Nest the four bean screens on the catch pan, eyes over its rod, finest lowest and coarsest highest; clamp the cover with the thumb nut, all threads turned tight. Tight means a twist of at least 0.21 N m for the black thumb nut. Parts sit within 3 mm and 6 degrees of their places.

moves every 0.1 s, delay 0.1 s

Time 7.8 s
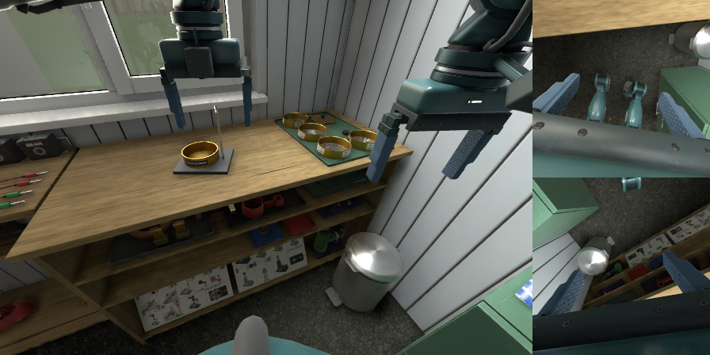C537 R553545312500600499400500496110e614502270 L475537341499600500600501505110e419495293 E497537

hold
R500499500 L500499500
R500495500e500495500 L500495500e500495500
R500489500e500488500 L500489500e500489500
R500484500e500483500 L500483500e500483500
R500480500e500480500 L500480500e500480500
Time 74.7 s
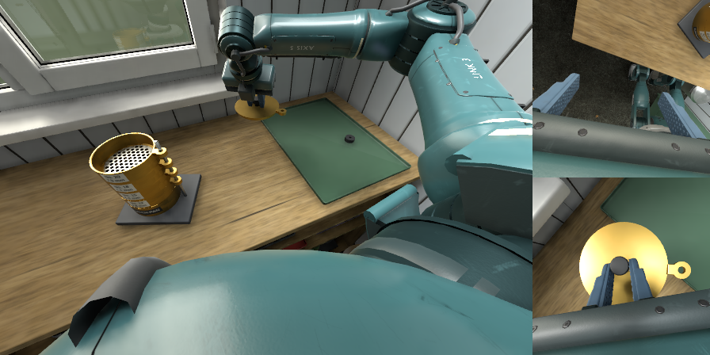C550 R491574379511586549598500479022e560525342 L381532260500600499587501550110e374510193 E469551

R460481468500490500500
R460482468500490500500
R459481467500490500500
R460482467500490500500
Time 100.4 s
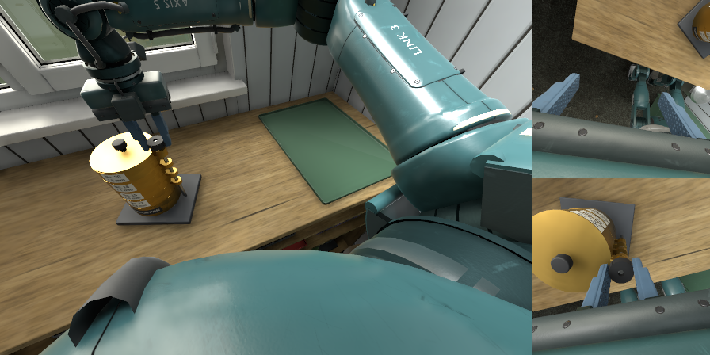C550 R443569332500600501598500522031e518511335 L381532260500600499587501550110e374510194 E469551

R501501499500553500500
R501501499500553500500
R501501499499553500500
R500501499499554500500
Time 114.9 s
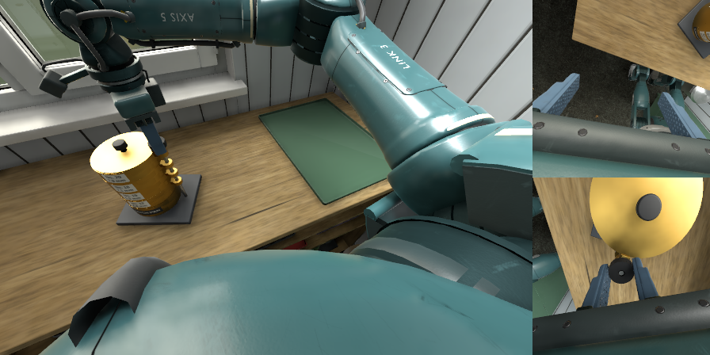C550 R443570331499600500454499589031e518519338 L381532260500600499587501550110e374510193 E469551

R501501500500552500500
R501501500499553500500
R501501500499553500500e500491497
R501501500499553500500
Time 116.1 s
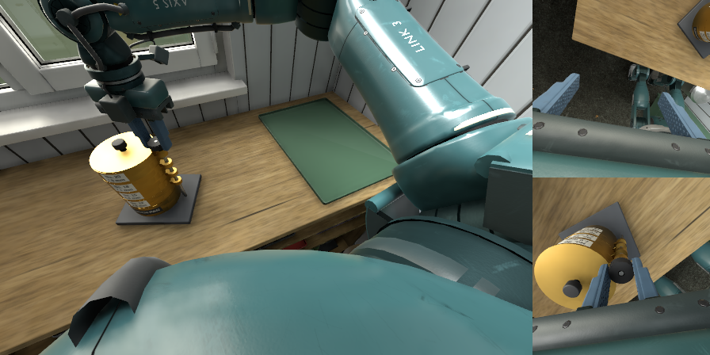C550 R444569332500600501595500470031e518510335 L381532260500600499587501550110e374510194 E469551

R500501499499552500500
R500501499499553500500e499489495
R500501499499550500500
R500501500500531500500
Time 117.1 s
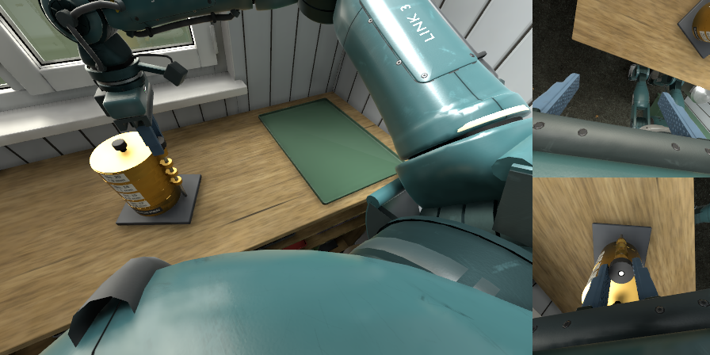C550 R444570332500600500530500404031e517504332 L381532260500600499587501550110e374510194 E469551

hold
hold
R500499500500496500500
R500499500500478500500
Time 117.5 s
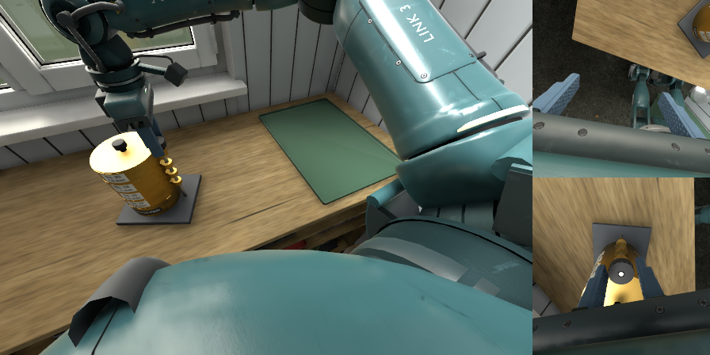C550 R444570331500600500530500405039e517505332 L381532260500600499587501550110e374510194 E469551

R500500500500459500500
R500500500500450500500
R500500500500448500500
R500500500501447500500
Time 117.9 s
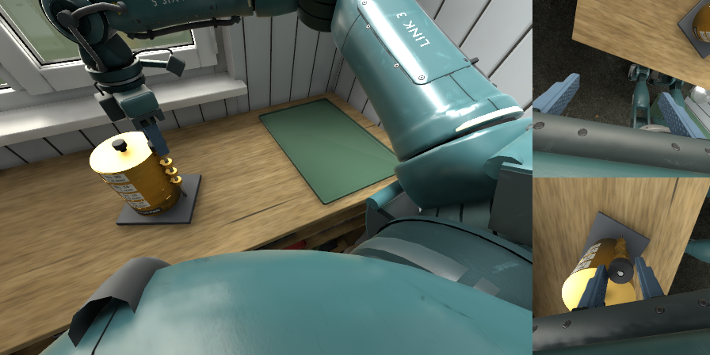C550 R444570331500600500566500425039e518507334 L381532260500600499587501550110e374510193 E469551

R500500500501447500500
R500500500500447500500
R500500501500448500500
R500500500501447500500
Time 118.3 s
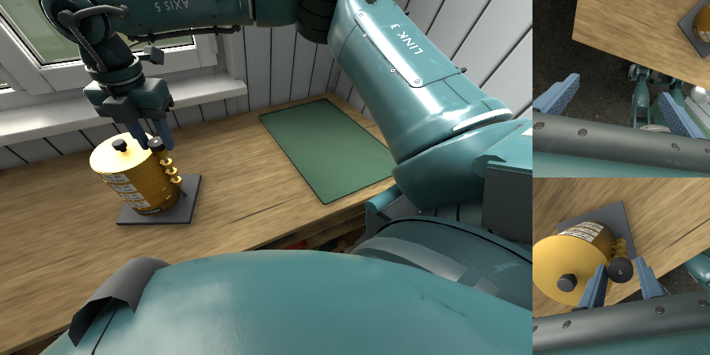C550 R444570331500600500600500503039e518511335 L381532260500600499587501550110e374510194 E469551

R499500500501447500500
R500500500500447500500e500503501
R500500500500447500500
R500499500501448500500
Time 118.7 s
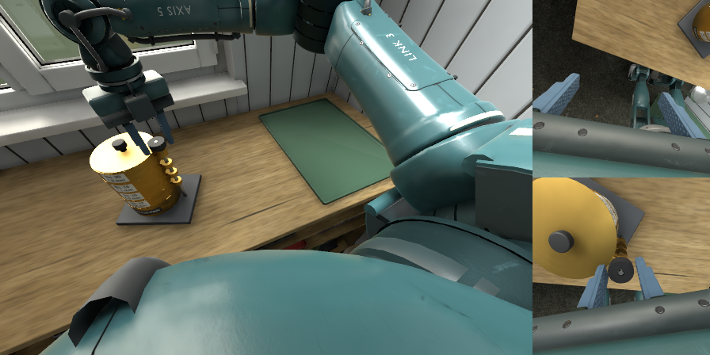C550 R444570331500600500568500573039e518514336 L381532260500600499587501550110e374510193 E469551

R500500500501448500500
R500500500500447500500
R500500500500447500500
R500500500500447500500
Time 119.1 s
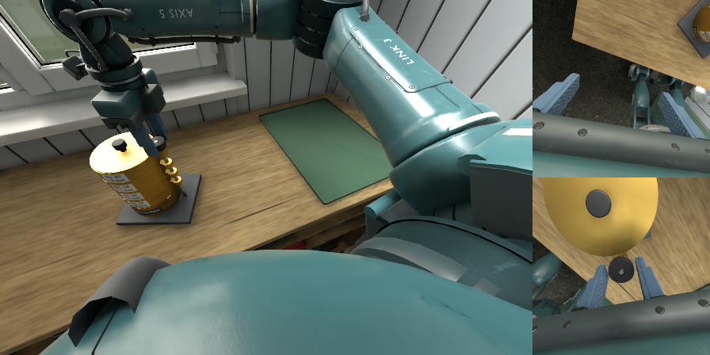C550 R444569331500600500497500600039e518517337 L381532260500600499587501550110e374510194 E469551

R500500500501447500500
R500500500501448500500
R500500500500448500500
R500500500500447500500
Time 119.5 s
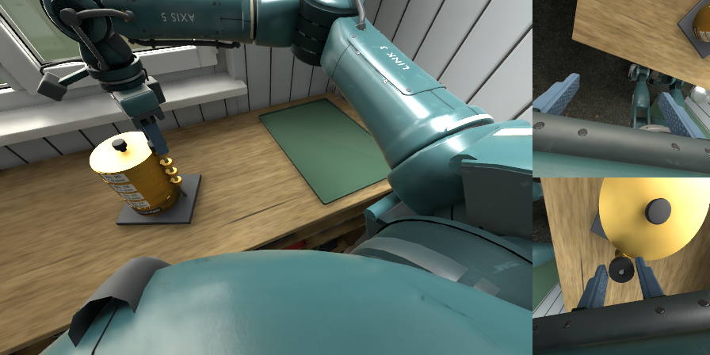C550 R444569331499600500434499575039e518520338 L381532260500600499587501550110e374510193 E469551

R500500500501447500500
R500500500501447500500e499501500
R500500500500451499500
R500500500500469499500
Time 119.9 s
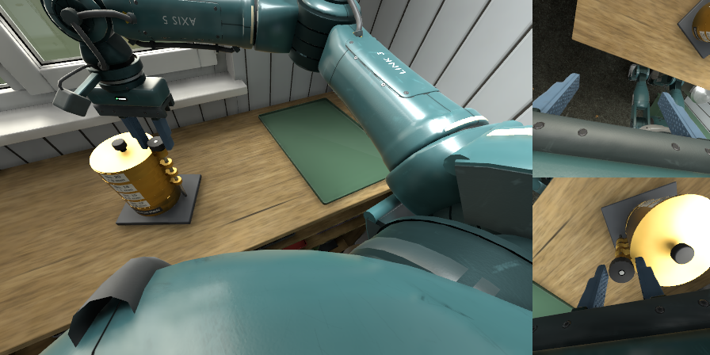C550 R444569331499600500400499497039e518521338 L381532260500600499587501550110e374510194 E469551

R500500500500489500500
hold
R500500500500500500496
hold
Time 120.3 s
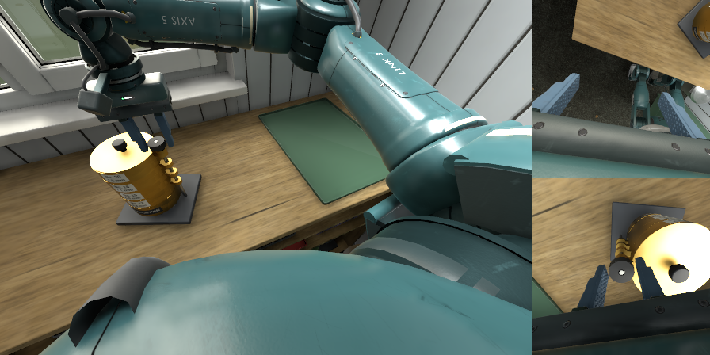C550 R444569332500600500405500470039e518522338 L381532260500600499587501550110e374510194 E469551

R500500500500500500496
R500500500500500500496
R500500500500500500496
R500500500500500500496
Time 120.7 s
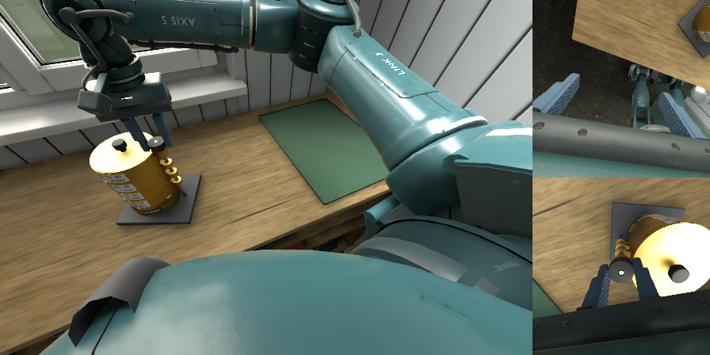C550 R444569331500600500405500470031e518522338 L381532260500600499587501550110e374510194 E469551

hold
R500500500500500500496
R500500500500504500500
R500500500500522500500
R500500500500540500500
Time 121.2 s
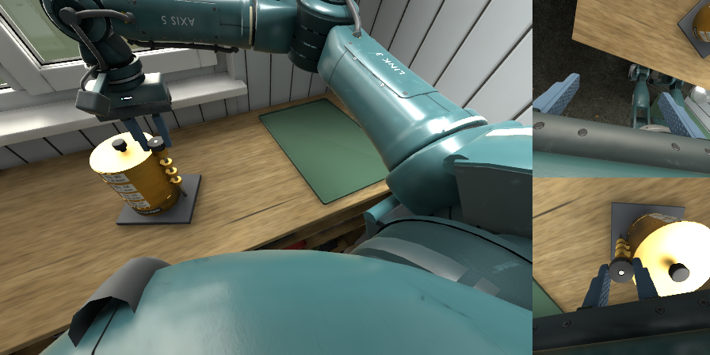C550 R443569331500600500403500475031e518522338 L381532260500600499587501550110e374510194 E469551

R500500500500549500500
R500500500500551500500
R500500500500552500500
R500500500499551500500
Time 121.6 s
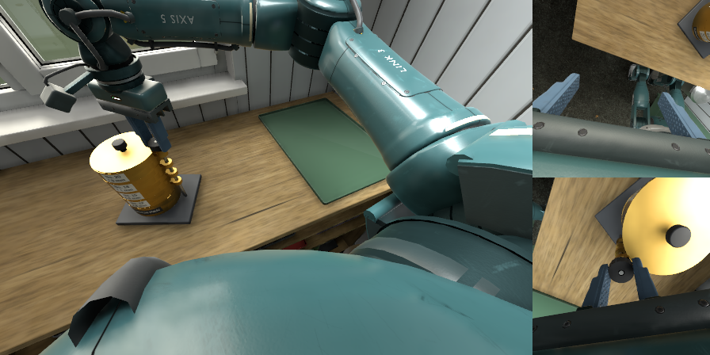C550 R443569331500600500411500546031e518520338 L381532260500600499587501550110e374510194 E469551

R501500500499551500500
R501500500500551500500e503493499
R501500500500551500500
R501501500500552500500
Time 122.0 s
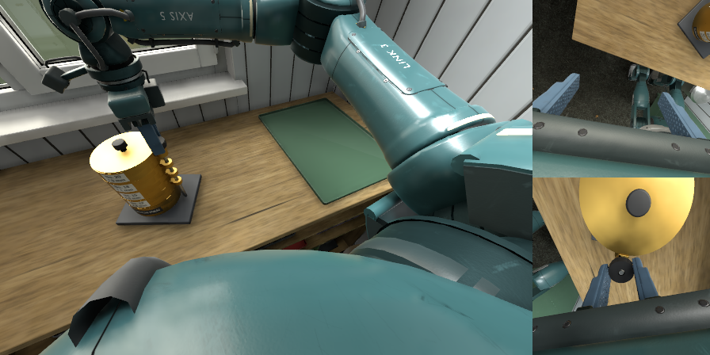C550 R444569331500600500467500594031e518518338 L381532260500600499587501550110e374510194 E469551

R501501500500552500500
R501501500499551500500
R501501500499551500500
R501501500500551500500e500491497
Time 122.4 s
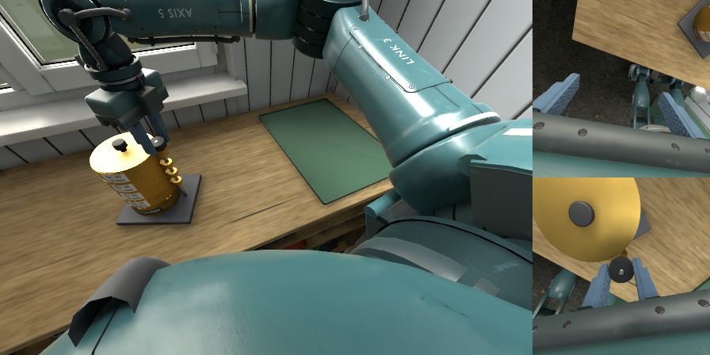C550 R443569332500600501541500591031e518516337 L381532260500600499587501550110e374510194 E469551

R501501500500551500500
R501501500499552500500
R501501500499552500500
R501501500500552500500
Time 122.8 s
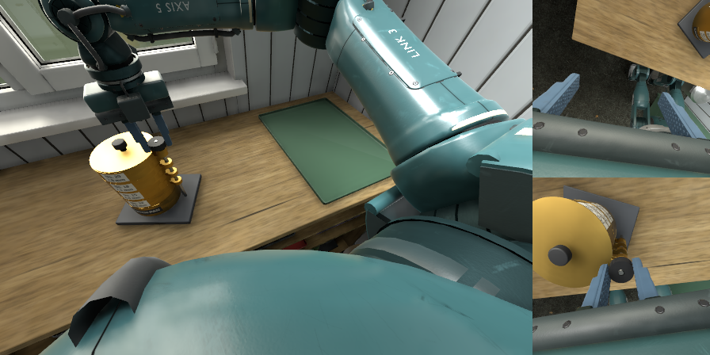C550 R443569332500600500593500537031e518513336 L381532260500600499587501550110e374510194 E469551

R501501500500552500500
R501500500499552500500
R501500500499552500506
R501500501500548500506
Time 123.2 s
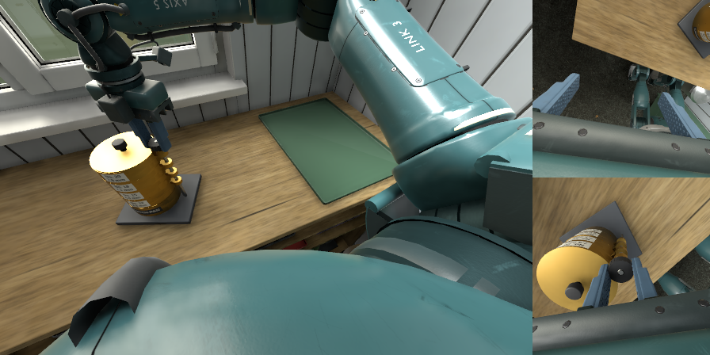C550 R443569331500600500593500463030e518510335 L381532260500600499587501550110e374510194 E469551

R501500501500531500500
hold
hold
hold
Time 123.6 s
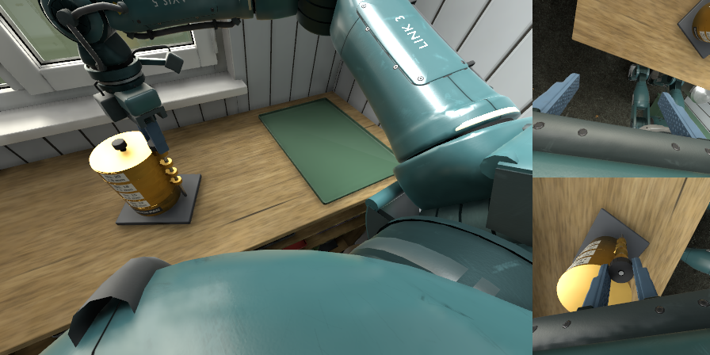C550 R443569331500600500574500433030e518508334 L381532260500600499587501550110e374510194 E469551

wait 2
R501500500500523500500
R501500500499540500500e498489495
R500500499499531500506
hold
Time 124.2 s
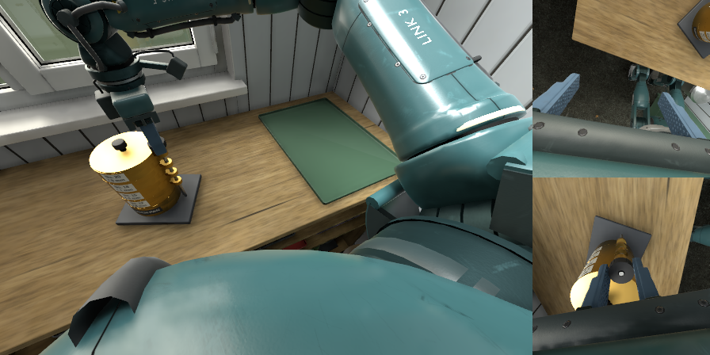C550 R444569331500600500552500415032e518506333 L381532260500600499587501550110e374510193 E469551

hold
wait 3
R500500500500500500510
R500500500500500500508
hold
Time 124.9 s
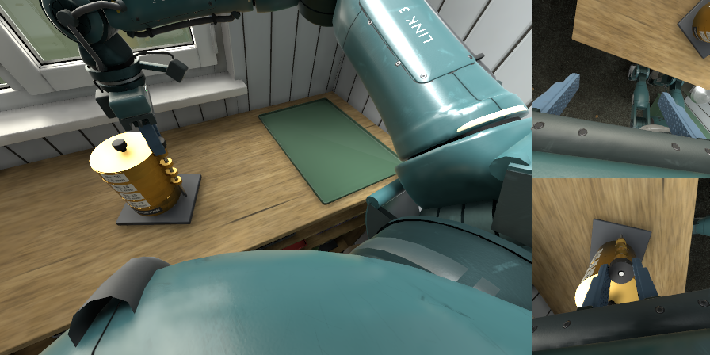C550 R444570331500600500543500410032e518505333 L381532260500600499587501550110e374510193 E469551

hold
R500500500500489500500
R500500500501468500500
R500500500501452500500
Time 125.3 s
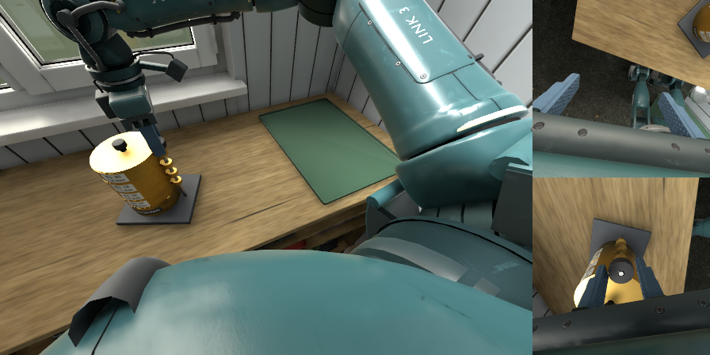C550 R444570331500600500548500412038e518506333 L381532260500600499587501550110e374510194 E469551

R500499500500448500500
R500500500500448500500
R500500500501447500500
R500500500501447500500
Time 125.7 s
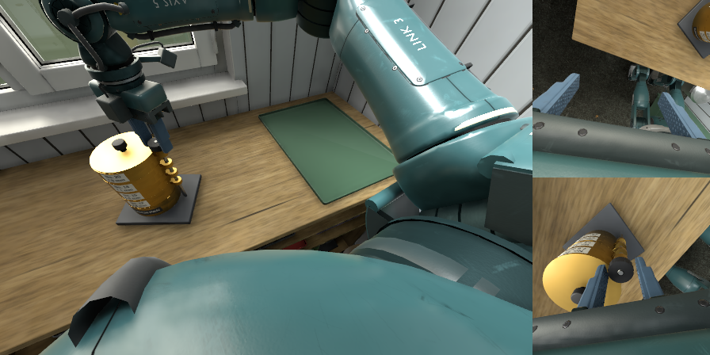C550 R444569331500600500595500468038e518509335 L381532260500600499587501550110e374510194 E469551

R500499500500448500500
R500500500500459499500
R500500500501480500500
R500500500500495500500
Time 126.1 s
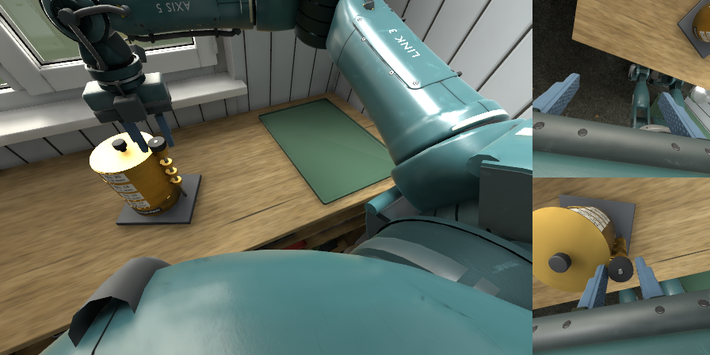C550 R444569331500600500592500538038e518513336 L381532260500600499587501550110e374510193 E469551

hold
R500500500500500500496
hold
R500500500500500500496
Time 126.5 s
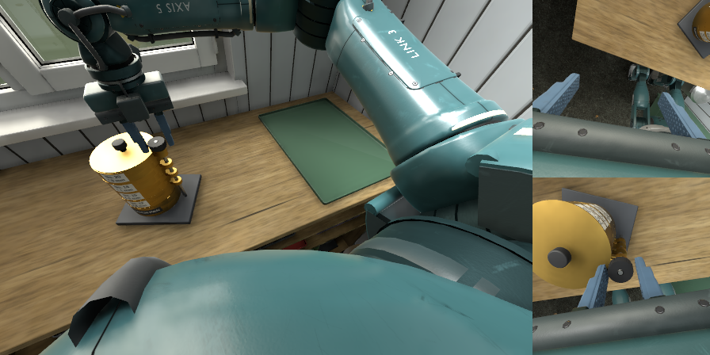C550 R444569331500600500590500543035e518513336 L381532260500600499587501550110e374510193 E469551

hold
R500500500500500500496
hold
R500500500500500500496
hold
R500500500500512500500
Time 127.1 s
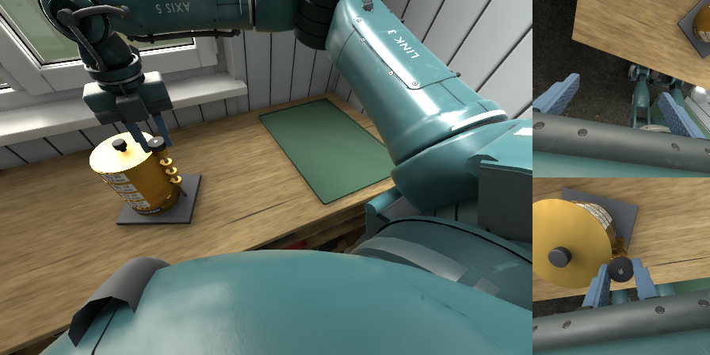C550 R444569331500600500590500543030e518513336 L381532260500600499587501550110e374510194 E469551

R500500500500532500500
R500500500500535500500
R500500501500519500500
hold
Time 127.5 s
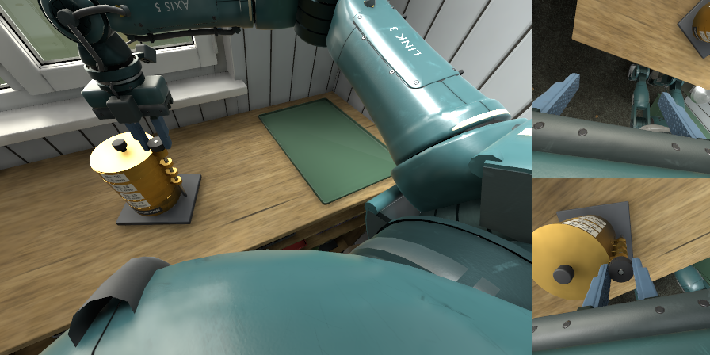C550 R443569331500600500600500508030e518512336 L381532260500600499587501550110e374510194 E469551

R501500501500501500496
R501500501500501500500
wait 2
R500500501500522500500
R500500501500540500500
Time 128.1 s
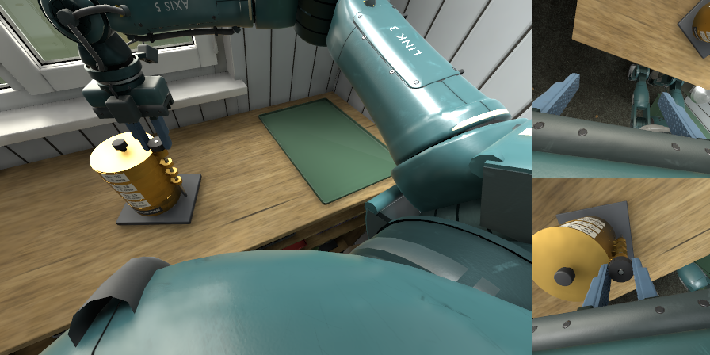C550 R444569331500600500600500503030e518512336 L381532260500600499587501550110e374510194 E469551

R501500500500531500500
hold
hold
hold
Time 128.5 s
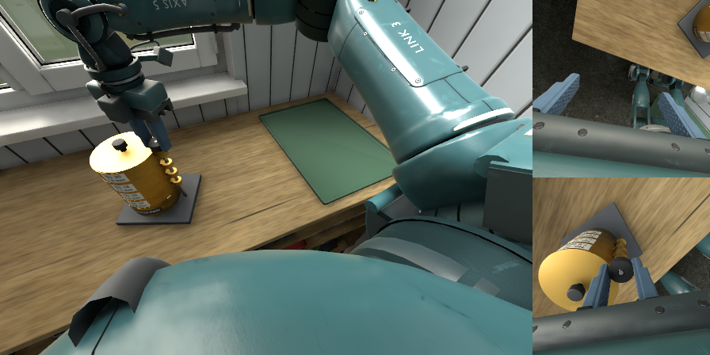C550 R444569331500600501595500468031e518510335 L381532260500600499587501550110e374510194 E469551

R501500500500501500519
hold
R501500500500500500500
hold
R499500500
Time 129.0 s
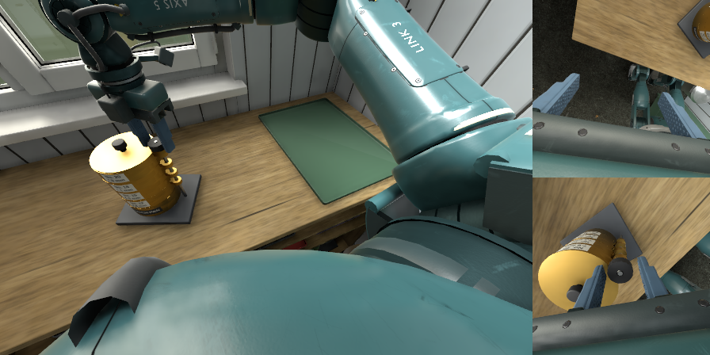C550 R444569331500600501595500467049e518510335 L381532260500600499587501550110e374510194 E469551

hold
R500492500
R501477499
R508466493e508481495
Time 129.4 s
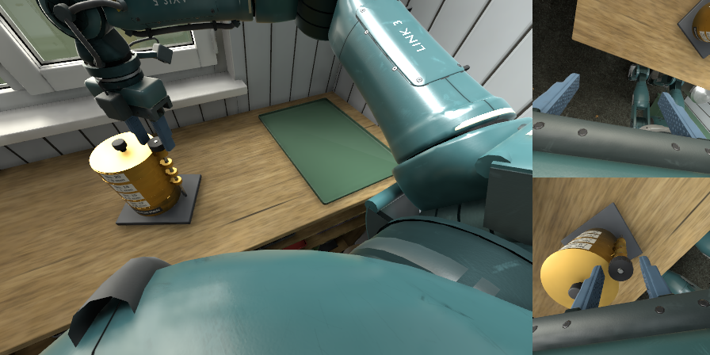C550 R444567331500600501595500468050e518510335 L381532260500600499587501550110e374510193 E469551

R521465484e519477496
R532471476500500500540
R538479471500500500540
R535486473499500499540
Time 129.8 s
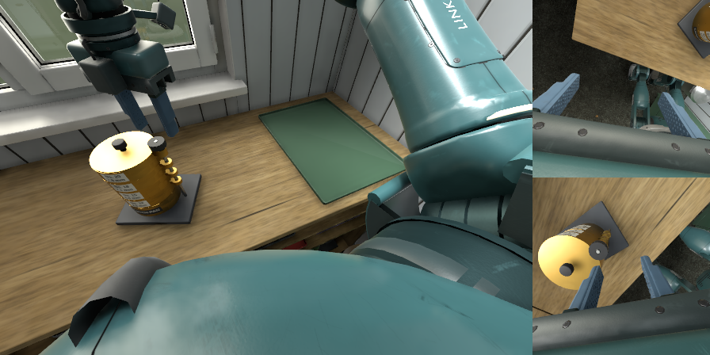C550 R453553324500600501595501468058e526501333 L381532260500600499587501550110e374510194 E469551

R527490479499500499540
R516495487499500499539
R507498495
hold
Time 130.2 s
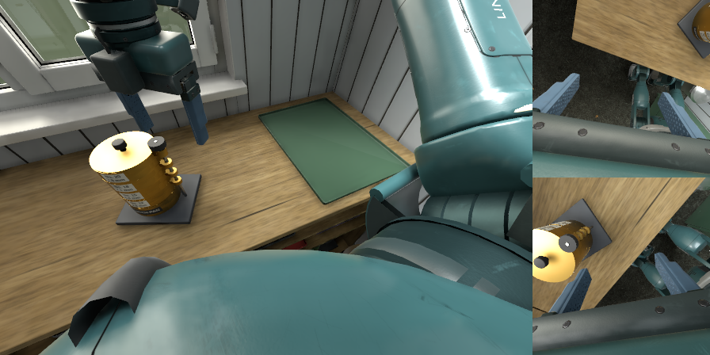C550 R463549316500600500595500468094e535497333 L381532260500600499587501550110e374510194 E469551

R500500500500500500500
hold
hold
hold
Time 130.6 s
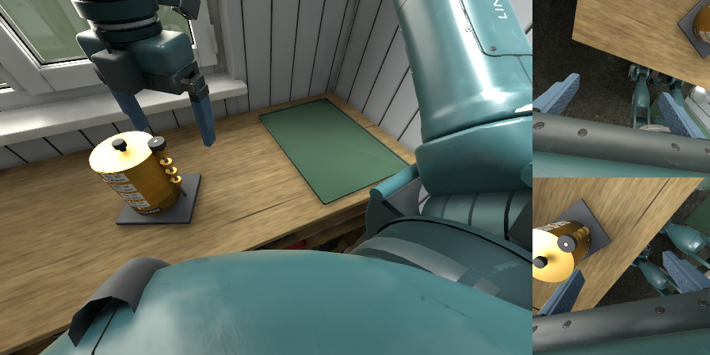C550 R463549316500600500595500468110e536497333 L381532260500600499587501550110e374510194 E469551

hold
hold
hold
hold
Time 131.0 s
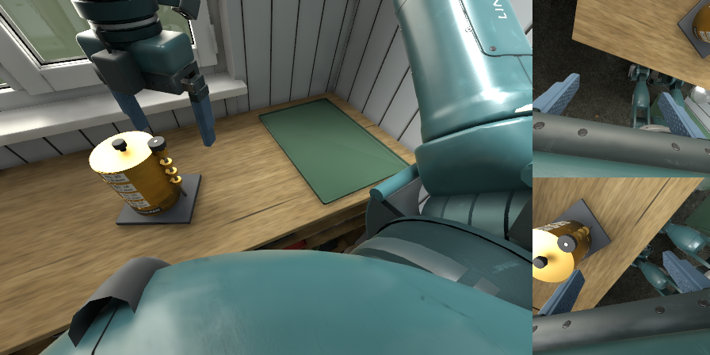C550 R463549316500600500595500468110e536497333 L381532260500600499587501550110e374510194 E469551

hold
hold
hold
hold
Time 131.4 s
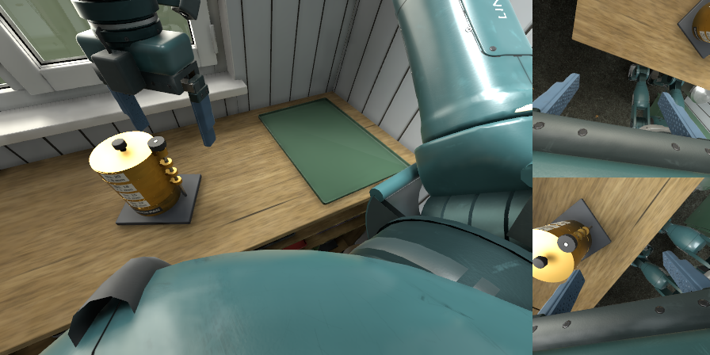C550 R463549316500600500595500468110e536497333 L381532260500600499587501550110e374510194 E469551

done
